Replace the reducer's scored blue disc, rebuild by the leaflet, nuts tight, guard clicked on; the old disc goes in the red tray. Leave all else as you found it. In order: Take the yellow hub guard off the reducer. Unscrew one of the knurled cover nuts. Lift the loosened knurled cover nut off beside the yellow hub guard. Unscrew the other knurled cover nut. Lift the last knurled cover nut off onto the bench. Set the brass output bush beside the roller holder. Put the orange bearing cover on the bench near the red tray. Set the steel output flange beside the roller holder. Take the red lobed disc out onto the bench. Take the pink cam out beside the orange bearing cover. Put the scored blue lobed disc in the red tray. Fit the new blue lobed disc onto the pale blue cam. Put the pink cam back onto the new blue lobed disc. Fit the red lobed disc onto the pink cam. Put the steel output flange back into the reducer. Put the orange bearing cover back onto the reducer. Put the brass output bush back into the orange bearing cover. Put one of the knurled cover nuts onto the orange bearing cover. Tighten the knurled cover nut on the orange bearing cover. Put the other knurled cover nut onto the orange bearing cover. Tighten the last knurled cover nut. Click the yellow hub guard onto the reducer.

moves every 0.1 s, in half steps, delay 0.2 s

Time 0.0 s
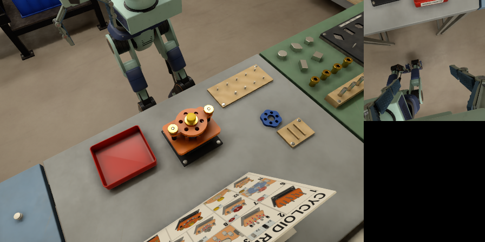C558 R422620411500600501418500443138e444513488

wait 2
R500502500e504492493
Re507482488
Re510474483
Re515470479
Re517466475
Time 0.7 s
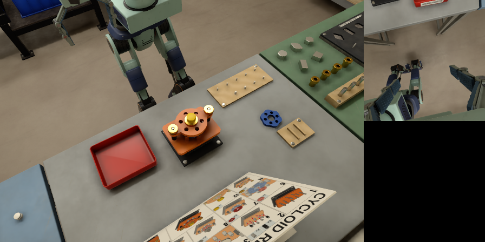C558 R422620411500600501418500443138e444511487

Re516464472
Re517464471
R501500498e519468472
Re516472472
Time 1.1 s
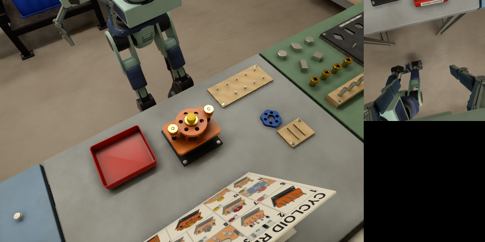C558 R422620411500600501418501443138e449501479

Re513474477
R499498502e509480484
Re505488491
hold
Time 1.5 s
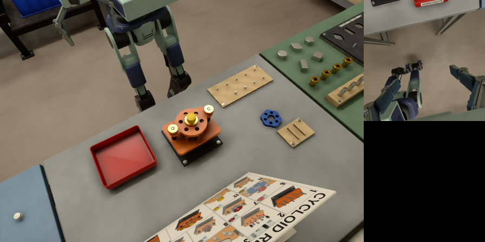C558 R422620411500600501418500443138e452496474

hold
hold
hold
B503500501
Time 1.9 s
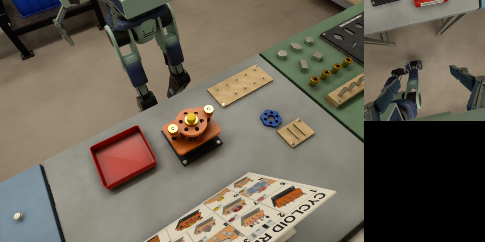C558 R422620411500600501418500443138e452496474

B512499505
B524498511
B536497516
B546497520
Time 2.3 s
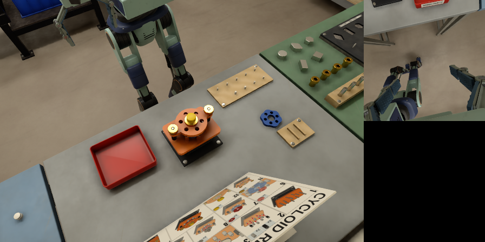C558 R424619410500600501418500442138e453495472

B554496523
B560496526
B563496527
B562496527
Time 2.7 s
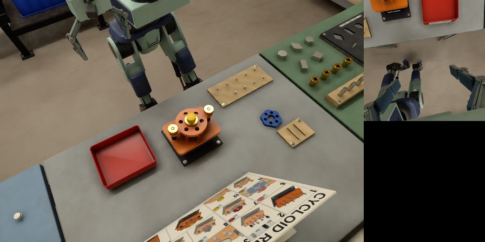C558 R439619392500600501422500438138e465495456

B561496527
B555497524
B548497521
B538497517
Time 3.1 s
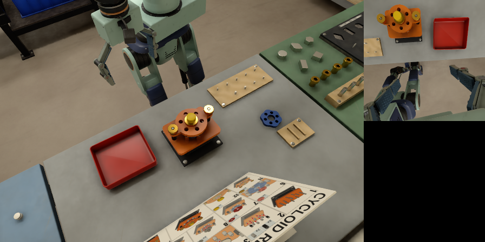C558 R463620368499600501427500431138e483496434

B527498512
B514499507
hold
hold
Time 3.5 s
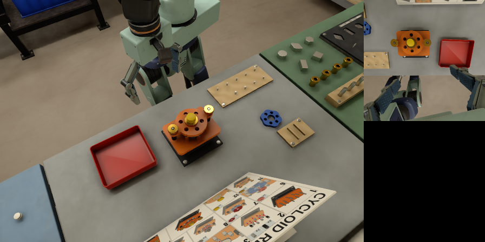C558 R479620354499600501431500428138e495496421

hold
hold
hold
R511500493498504499460
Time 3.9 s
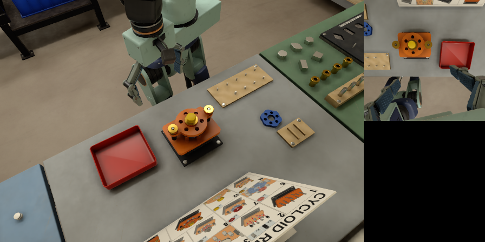C558 R479620353500600501431500427138e496496421

R527502486498508499460
R551502472500514500460
R570502459500520500460
R573506457500524500460
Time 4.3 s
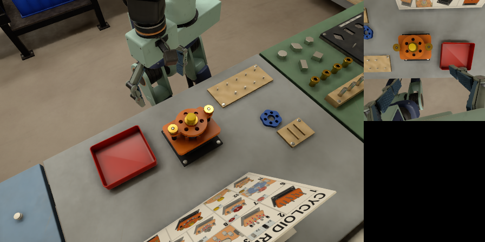C558 R484620351500600500428500431125e499496418

R569510461498522499460
R546518473498518499460
R519526488499512497466
R505526496499506497500
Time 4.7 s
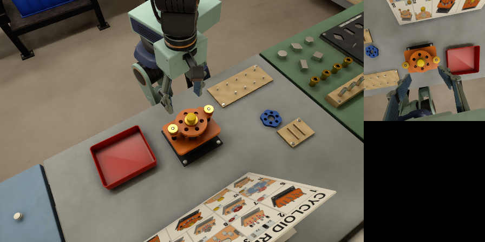C558 R498621343499600500418500442076e507498413

R500520500
R499510502
hold
hold
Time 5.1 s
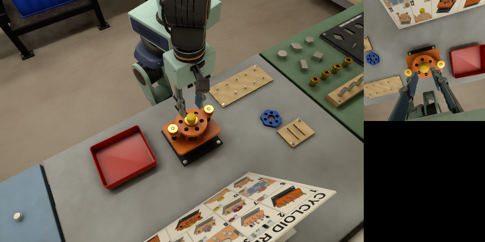C558 R500627341500600500415500447042e511501409

hold
hold
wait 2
R501512498
R501524498
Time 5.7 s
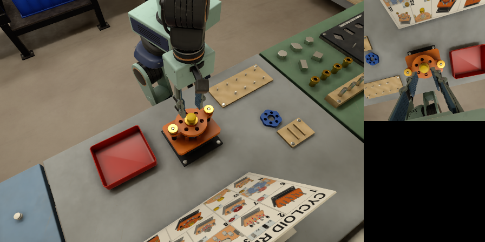C558 R500627341500600500415500447042e511500409

R501532498
R501536498
R500530500
R500518500499500502460
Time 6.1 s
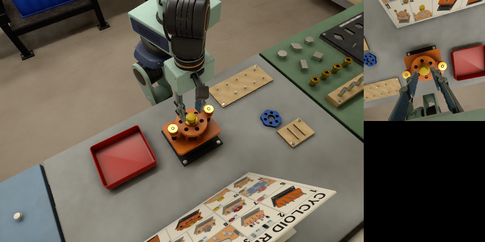C558 R500632341500600500415500447042e513502406

R500508500499500502460
R502504501500500500460
hold
hold
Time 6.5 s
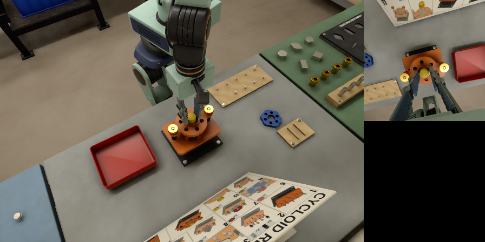C558 R500636341500600500415500447027e514504403

hold
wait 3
R500490500
R500478500
R500466500500506500500
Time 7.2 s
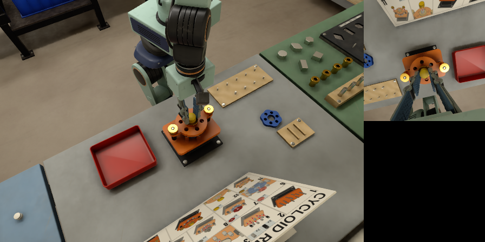C558 R500636341500600500415500447026e514504402

R503466499500514500500
R518474497500526500500e511496518
R537480496503538499500e525502512
R562502492502544501500
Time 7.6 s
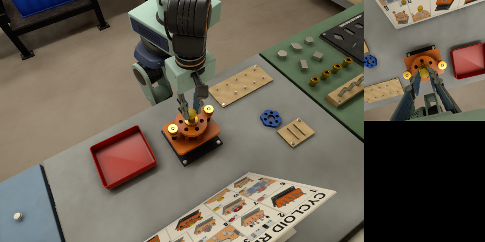C558 R501630341500600500413500451026e513502407

R580528489500548500500
R593540487498550499500
R598542487499552497500
R598542487499552497500
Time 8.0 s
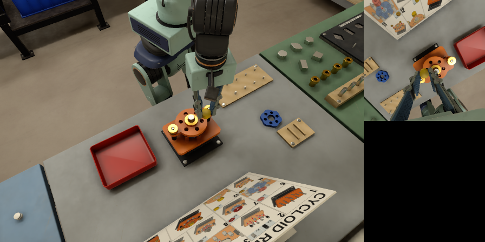C558 R516632339499600501401499487026e525506406

R595542488498552499500
R595542488498552499500
R595542488499552497500e570554499
R592546489499554497500
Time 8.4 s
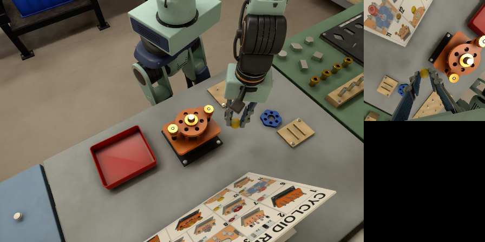C558 R534640337499600500403499522026e538514405

R585554489499556497500
R565564491499554497500
R542572495499548497500
R519560495498536499500
